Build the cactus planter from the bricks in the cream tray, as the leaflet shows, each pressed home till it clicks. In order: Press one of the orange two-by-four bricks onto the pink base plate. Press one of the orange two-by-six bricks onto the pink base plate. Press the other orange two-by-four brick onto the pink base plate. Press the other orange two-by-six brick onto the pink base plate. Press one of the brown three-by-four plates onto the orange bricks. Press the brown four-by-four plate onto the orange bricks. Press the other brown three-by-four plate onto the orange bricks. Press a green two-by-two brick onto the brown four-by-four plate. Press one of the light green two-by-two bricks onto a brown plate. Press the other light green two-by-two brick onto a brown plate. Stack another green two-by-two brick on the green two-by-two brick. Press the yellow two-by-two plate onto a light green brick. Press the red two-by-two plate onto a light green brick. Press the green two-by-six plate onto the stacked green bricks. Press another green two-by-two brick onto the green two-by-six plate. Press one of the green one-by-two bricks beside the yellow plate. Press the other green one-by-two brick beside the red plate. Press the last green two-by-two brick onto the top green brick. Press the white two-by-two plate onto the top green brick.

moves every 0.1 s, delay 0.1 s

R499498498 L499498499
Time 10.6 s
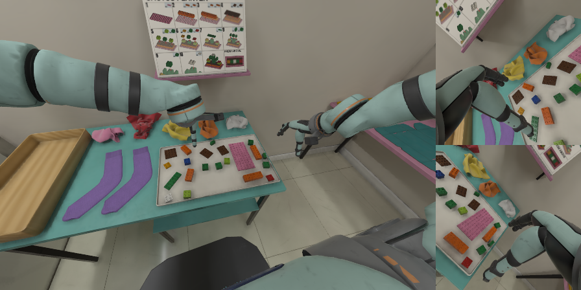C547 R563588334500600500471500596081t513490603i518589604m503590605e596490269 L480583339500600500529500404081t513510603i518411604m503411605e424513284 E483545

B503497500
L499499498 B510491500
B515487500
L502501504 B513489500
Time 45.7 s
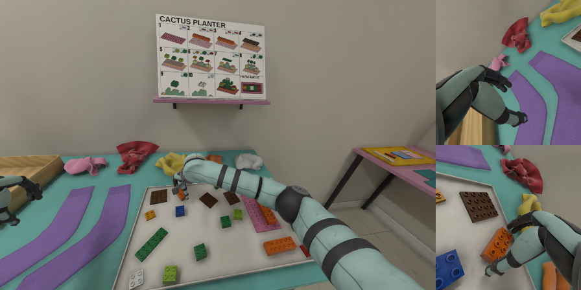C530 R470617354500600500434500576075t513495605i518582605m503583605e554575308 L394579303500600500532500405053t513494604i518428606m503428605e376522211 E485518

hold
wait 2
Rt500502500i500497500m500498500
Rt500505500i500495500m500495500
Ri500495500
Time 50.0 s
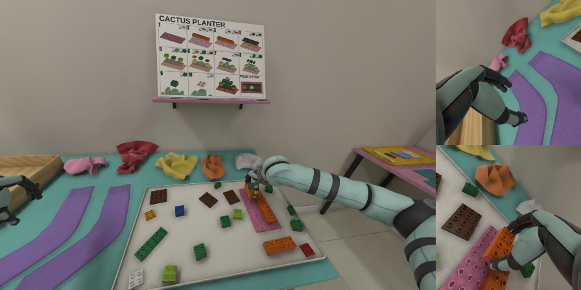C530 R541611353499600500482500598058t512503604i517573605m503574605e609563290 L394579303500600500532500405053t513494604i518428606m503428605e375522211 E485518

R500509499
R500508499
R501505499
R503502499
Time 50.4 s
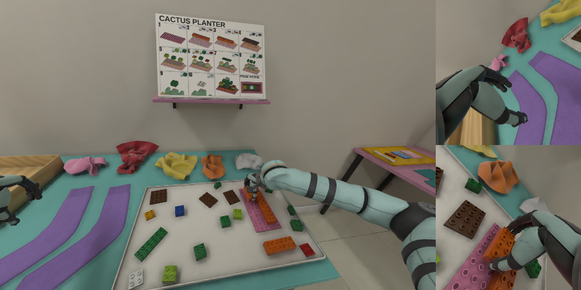C530 R541615353499600500482500598058t512503604i517573605m503574605e609566290 L394579303500600500532500405053t513494604i518428606m503428605e375522211 E485518

R503500499
R502500498
R501499499
R500499500
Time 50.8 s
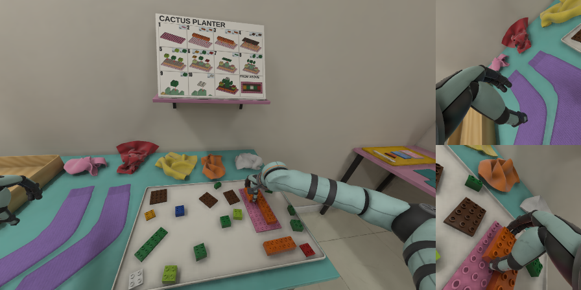C530 R542616353499600500482500598057t512503604i517573605m503574605e610566290 L394579303500600500532500405053t513494604i518428606m503428605e375522211 E485518

R500499501
hold
R500499500
R499499499
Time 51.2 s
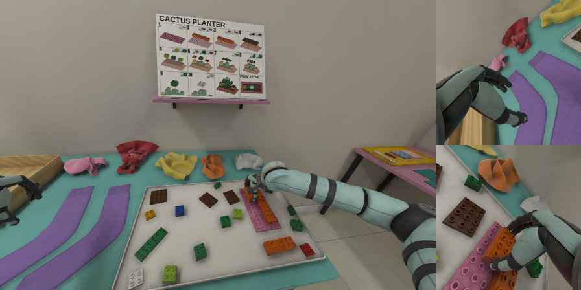C530 R542616354499600500482500598058t512503604i517573605m503574605e609566290 L394579303500600500532500405053t513494604i518428606m503428605e375522211 E485518

hold
R499499498
R500499497
R501500498
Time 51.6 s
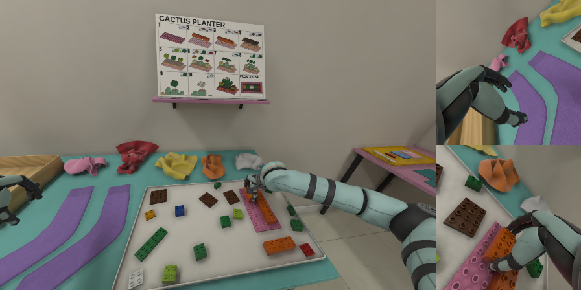C530 R541616354499600500482500598057t512503604i517573605m503574605e609566290 L394579303500600500532500405053t513494604i518428606m503428605e375522211 E485518

R501502499
R501504499
R501506499
R501508499
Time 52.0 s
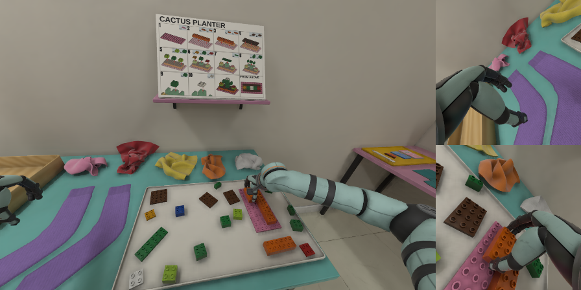C530 R541616354499600500482499598057t512503604i517573605m503574605e609567290 L394579303500600500532500405053t513494604i518428606m503428605e375522212 E485518

R501510499
R501511499
hold
R501508499
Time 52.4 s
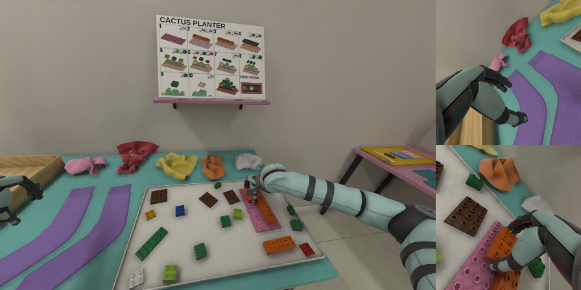C530 R541618355499600501482499598058t512503604i517573605m503574605e609568291 L394579303500600500532500405053t513494604i518428606m503428605e376522212 E485518

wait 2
R501503499t501517500i500489500m500494500
R501498499t500501500i500500501m500499500
R501496499t500499500i500501500m500501500
R501493498t500499500i500502500m500502500
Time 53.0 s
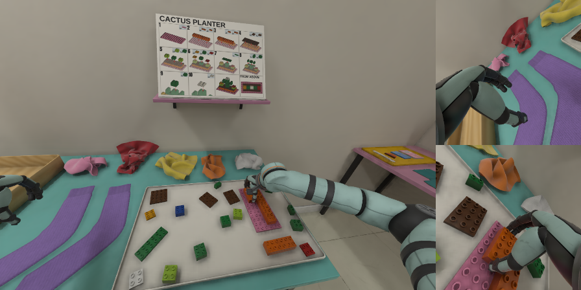C530 R541617354499600500482500598060t512501604i517574606m503574605e609567290 L394579303500600500532500405053t513494604i518428606m503428605e375522212 E485518

R502485496500500499500t500499500i500502500m500502500
R503479493t500498500i500502500m500503500
R507481481500499499500t500494500i500507500m500507500
R513486468t501496500m500506500
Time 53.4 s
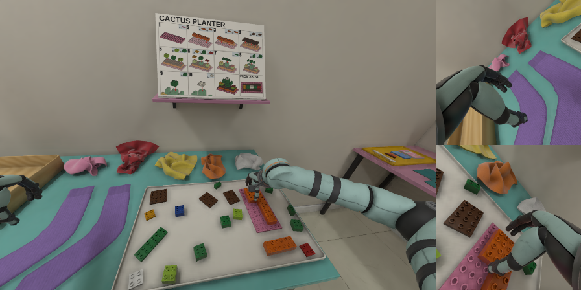C530 R542611351500600500482500598065t512499604i517576605m503577605e610564289 L394578303500600500532500405053t513494604i518428606m503428605e375522211 E485518

R519491455500499500500
R522496447t501501500i500501500
R522499445499499500500
R521500449
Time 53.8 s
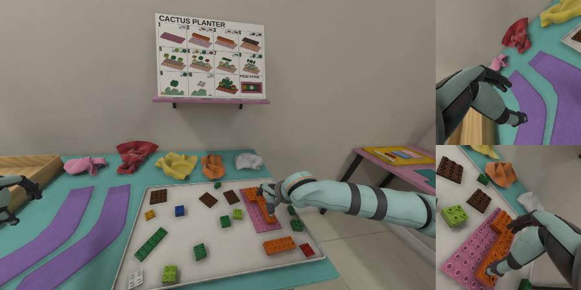C530 R550608332500600501481499598073t512496604i517582605m503582605e621554278 L394578303500600500532500405053t513494604i518428606m503428605e375522211 E485518

R515499462499499500500
R509499476
R505500488
hold
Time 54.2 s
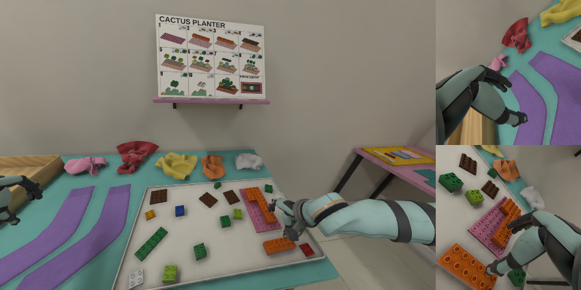C530 R556608318500600501479499598073t513497604i517582605m503582605e626542267 L394579303500600500532500405053t513494604i518428606m503428605e375522212 E485518

hold
hold
hold
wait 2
R500499499
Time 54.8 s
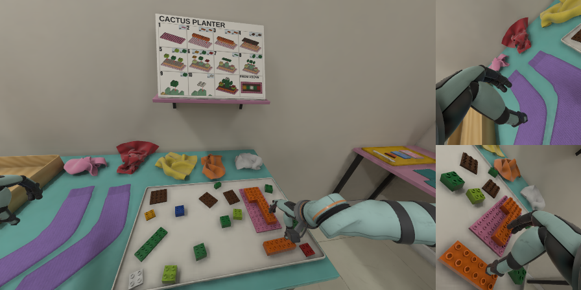C530 R556608317500600500479500598073t513497604i517582605m503582605e626541266 L394579303500600500532500405053t513494604i518428606m503428605e375522212 E485518

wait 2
B496500500
B486500500
B476500500
B475500500
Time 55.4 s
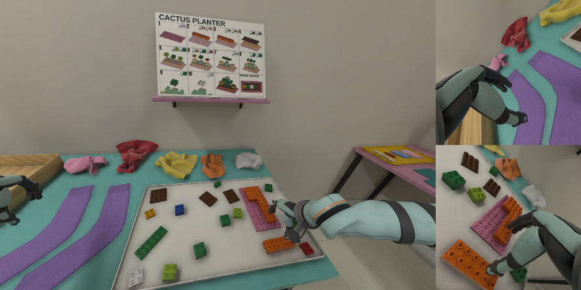C530 R556609316500600500479501598073t513497604i517582605m503582605e627540264 L394579302500600499532499405053t513494604i518428606m503428605e376522209 E485518

B485500500
hold
hold
hold
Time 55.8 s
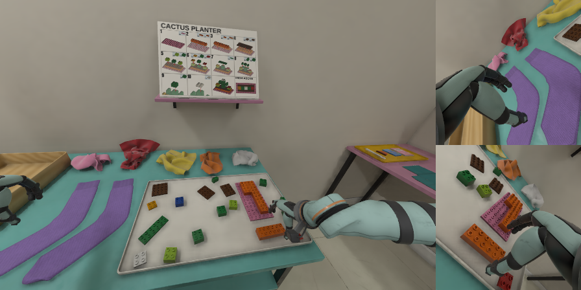C529 R556608319500600501479499598073t513497604i517582605m503582605e625542269 L394578304500600501532501405053t513494604i518428606m503428605e375522215 E485518

hold
hold
hold
hold
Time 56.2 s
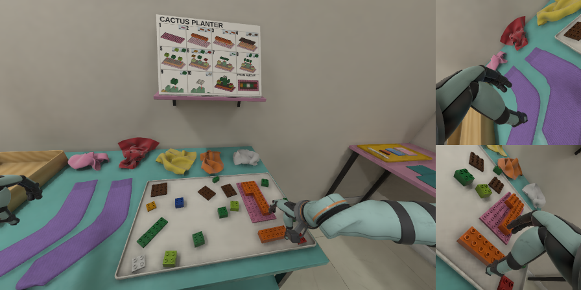C530 R556608317500600500479500598073t513497604i517582605m503582605e626540265 L394578303500600500532500405053t513494604i518428606m503428605e375522211 E485518

hold
hold
R498502498t500503500i500499500m501498500
R496506495t500509500i500493500m501493500
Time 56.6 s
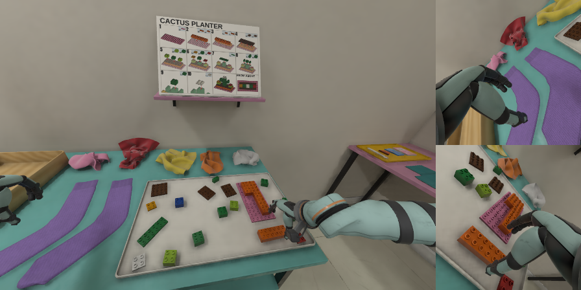C530 R556609317500600500479500598073t513497604i517582605m503582605e626541266 L394579303500600500532500405053t513494604i518428606m503428605e375522211 E485518

R495508495t500513500i500489500m500488500
R495509496500499500500t500512500i500489500m500488500
R497513497t500506500i500491500m500495500
R499516499t500504500i500496500m500495500
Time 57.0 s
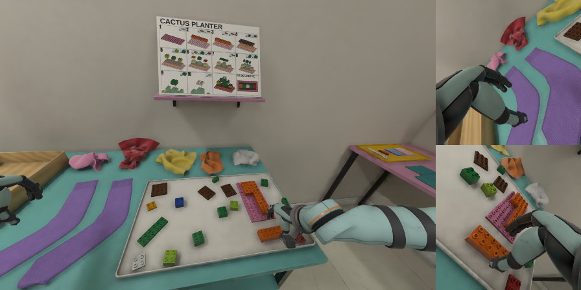C530 R554613316500600500479500598051t513508604i517572606m503572605e626546268 L394578303500600500532500405053t513494604i518428606m503428605e375522212 E485518

R500514499t500503500i500499500m500499500
R500509499t501514498i500494499m500495499
R501503499t500502500i500498500m500499500
Rt500498500i500499500m500499500
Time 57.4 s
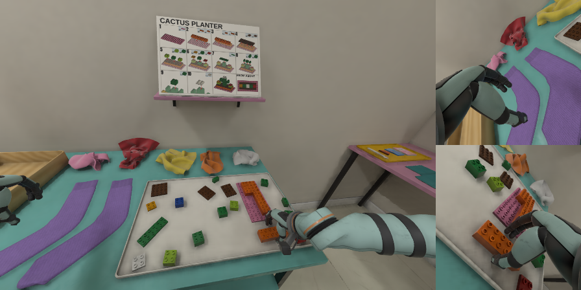C530 R554619316500600500479500598041t513514604i517567605m503568605e626551269 L394579303500600500532500405053t513494604i518428606m503428605e375522211 E485518

R500499499i500502500
hold
Rt500502500i500497500m500497500
Rt500505500i500495500m500495500
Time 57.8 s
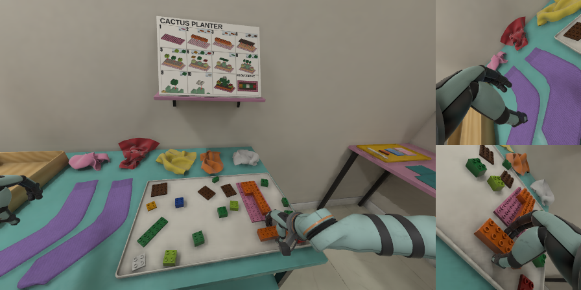C530 R554619316500600500479500598042t513512604i517566605m504567605e626551270 L394579303500600500532500405053t513494604i518428606m503428605e375522212 E485518

hold
Rt500504500i500495500m500495500
Rt500504500i500495500m500495500
Ri500495500m500495500
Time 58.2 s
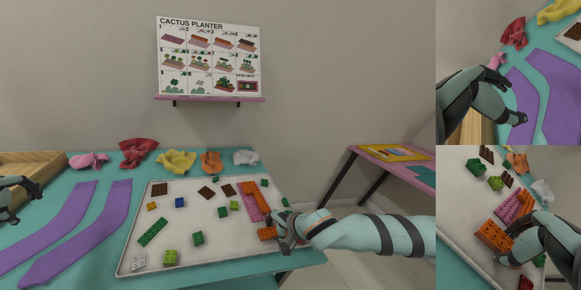C530 R554619316500600500479500598032t513517604i517561605m504562605e626551270 L394579303500600500532500405053t513494604i518428606m503428605e375522212 E485518

Rt500499500i501500500m500495500
Rt500505499i500496499m500499499
Rt501518496i500489497m500496498
Rt503529491i499482494m500493497
Rt503530490i499481494m500491497
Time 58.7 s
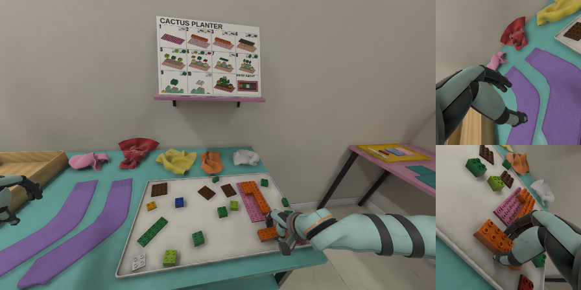C530 R554619316500600500479500598028t513518604i518558605m504559605e626551270 L394579303500600500532500405053t513494604i518428606m503428605e375522212 E485518

Rt503530489i499480493m500489496
R500498499t503529489
R500496499i500479493
R500495499
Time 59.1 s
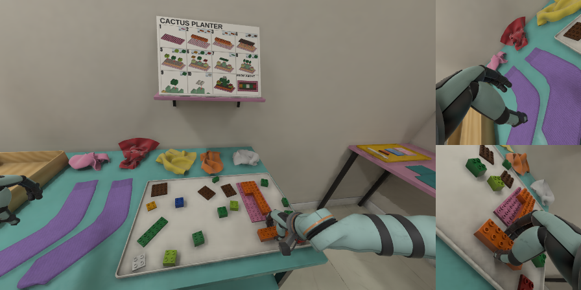C530 R554619316500600500479500598026t513520604i517558605m503558605e626551270 L394579303500600500532500405053t513494604i518428606m503428605e375522212 E485518

R500494500
R500493501500497500500
R498489505500490500500
R495485509500483500500
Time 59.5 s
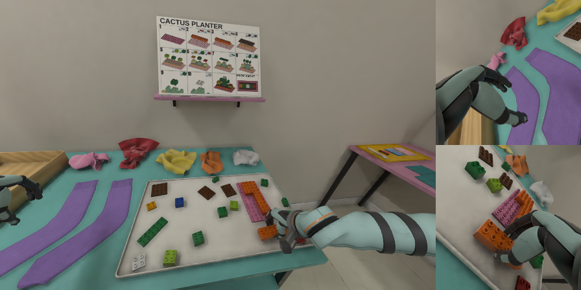C530 R553617316500600500477500597026t513520604i519558605m503558605e626549269 L394579303500600500532500405053t513494604i518428606m503428605e375522212 E485518

R492484514500474500500
R491484518500468500500
R490485520500466501500
R490487520500465501500
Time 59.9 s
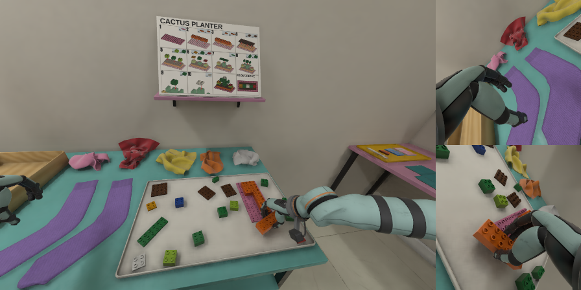C530 R550611322501600500444501583026t513520604i519557605m503558605e626545269 L394579303500600500532500405053t513494604i518428606m503428605e375522212 E485518

R490492521500465501500
R489496520500465501500
R489498519501465500500
R489498519501465500500
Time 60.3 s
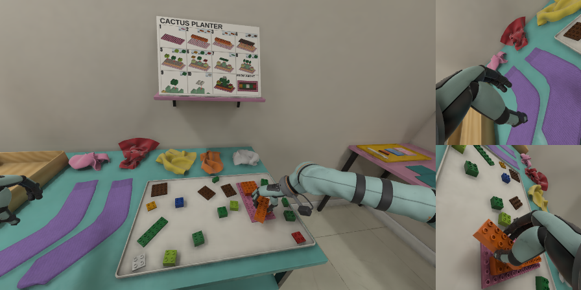C530 R546608332500600499410501543026t513520604i519557605m503558605e622551276 L394579303500600500532500405053t513494604i518428606m503428605e375522212 E485518

R489501518500466501500
R490503516500469500500
R493504512501477500500
R495503507501486500500
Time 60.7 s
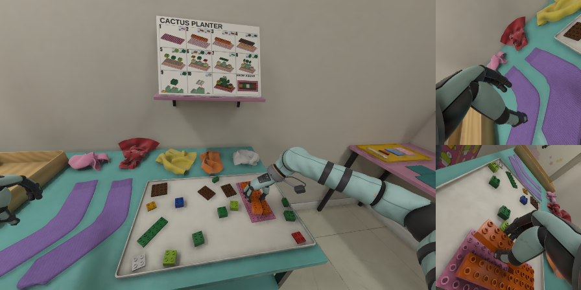C530 R541609340500600499400500494026t513520604i519557605m503558605e611563289 L394579303500600500532500405053t513494604i518428606m503428605e375522211 E485518

R498501502501494500500
hold
R501499499500500499500
hold
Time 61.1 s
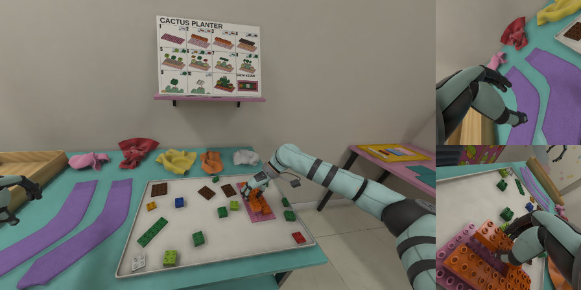C530 R540610342499600500402499480026t513520604i519557605m503558605e607565292 L394578303500600500532500405053t513494604i518428606m503428605e375522211 E485518

hold
R501500497499501500500
R502502495499502500500
R502506496499502500500
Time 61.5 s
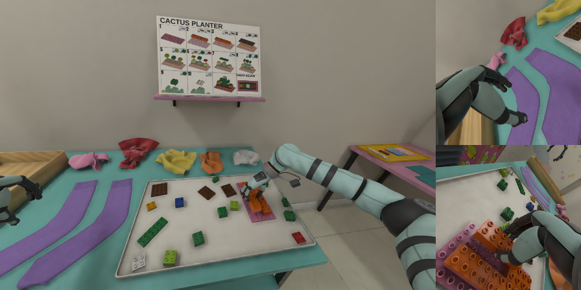C530 R540611342500600499402500481026t513520604i519557605m503558605e607565292 L394579303500600500532500405053t513494604i518428606m503428605e375522211 E485518

R501509498
R500510499
R500508500
R500505500
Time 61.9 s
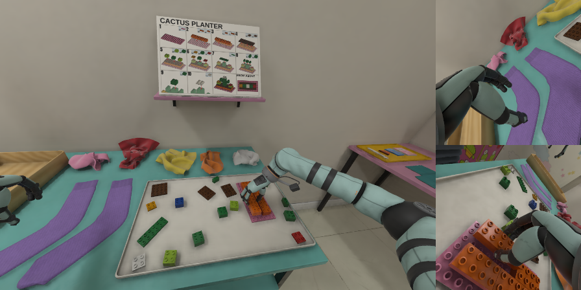C530 R541615341500600498402500483026t513520604i519557605m503558605e607567291 L394578303500600500532500405053t513494604i518428606m503428605e375522211 E485518

R500502501
hold
hold
hold
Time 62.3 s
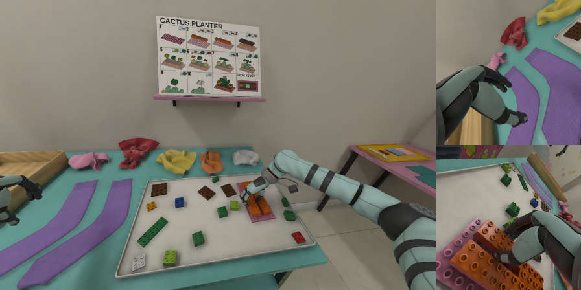C530 R541617342500600498402500483026t513520604i519557605m503558605e607568292 L394579303500600500532500405053t513494604i518428606m503428605e375522211 E485518

R500498499t502516496i498489497m501495499
R499498499t500501500i500499500m500499500
R499497499t500499500i500501500m500501500
R500496499t500499500i501502500m499502500
R500493499t500499500i501502500m500503500
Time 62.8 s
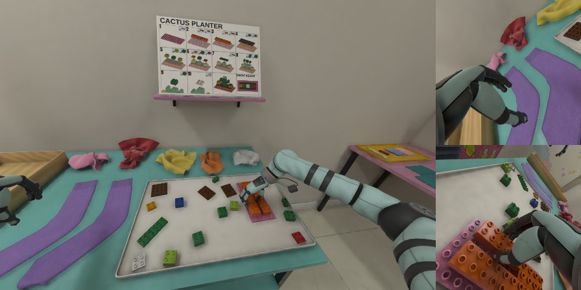C530 R540616342500600498402500483029t513517605i519559606m503560605e607568292 L394579303500600500532500405053t513494604i518428606m503428605e375522211 E485518

R500490499t500498500i500503500m500503500
R500488498t500495500i500504500m500504500
R501487498t500497500i499503500
R501491499t500499500m500501500
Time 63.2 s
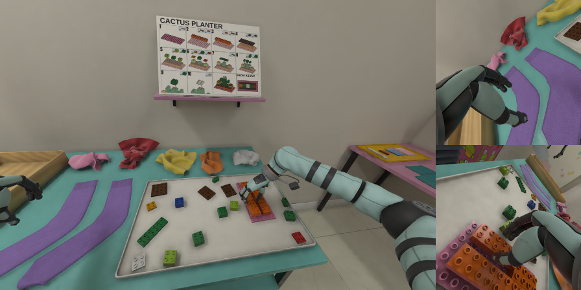C530 R540612342500600498402500483036t513515605i519563606m503563605e607566292 L394579303500600500532500405053t513494604i518428606m503428605e375522211 E485518

hold
hold
R501499499t500498500i499503500m500502500
R503498500t500492500i499508500m500508500
R503498500t500487500i500513500m500513500
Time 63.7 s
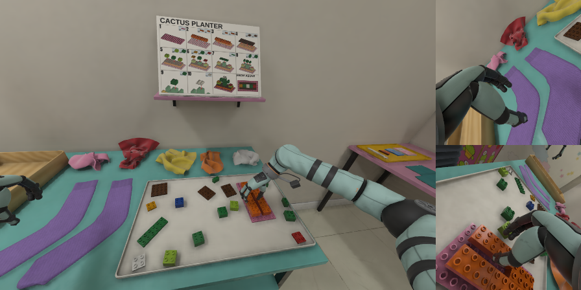C530 R540611342500600498402500483037t513514605i518564606m503564605e607565292 L394579303500600500532500405053t513494604i518428606m503428605e375522211 E485518

R503498499501499500500t500483500i500517500m500517500
R503499499t500482499i500517499m500518500
R503499500t500486498i500513498m500514499
R504498500
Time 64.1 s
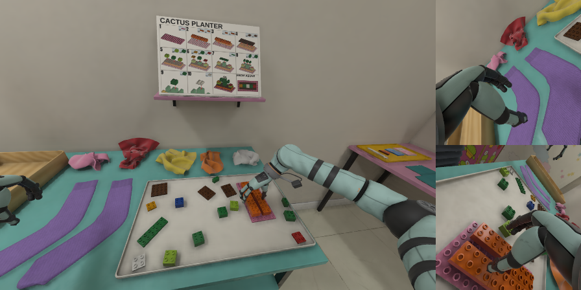C530 R542611342500600499402500482072t512497605i518582606m503582606e608565291 L394579303500600500532500405053t513494604i518428606m503428605e375522211 E485518

R504498500m500503500
R503499499i500501500
R503499499
R504498500501499500500
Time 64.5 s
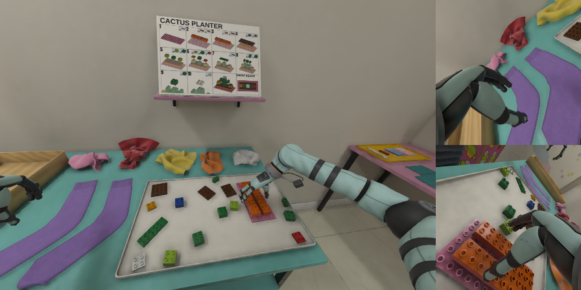C530 R543611342500600499402500482081t512489603i518589604m503590605e608565291 L394579303500600500532500405053t513494604i518428606m503428605e375522211 E485518

R504498500
R503499499
R503499499
R504499500
